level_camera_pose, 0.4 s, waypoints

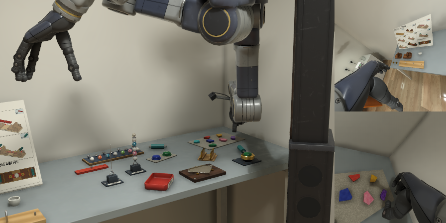R 271 546 1864, 0 100 0, 18 0 98, 26, tips 16 18 107, 16 76 108, 6 44 74, -10 40 66, -21 39 60. L -249 146 953, 0 100 0, 96 0 -27, 96, tips 15 12 123, 21 -106 124, 4 -106 125, -13 -107 122, -28 -104 102. Base. Camera 586, -1 24 97, 100 3 0
R568637716500600500518500598026t500500500i500500500m500500500r500500500l500500500 L438537488500600500596500473096t500500500i500500500m500500500r500500500l500500500 B500500500

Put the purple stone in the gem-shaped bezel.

R568647716500600500518500598026t500499500
